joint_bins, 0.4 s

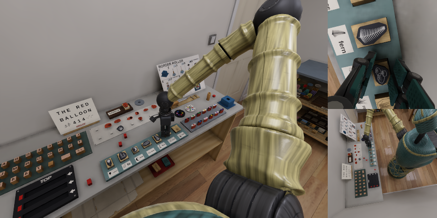R joints 146 52 3 126 98 43 -8, 538 -418 40, -1 0 -100, 81 -59 0, 33. Torso joints 630. Base. Head -40 40. Camera 116 -55 684, 59 -49 -65, -64 -77 0

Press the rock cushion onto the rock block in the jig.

136 131 123 130 129 131 124 75 128 128 128 128 128 128
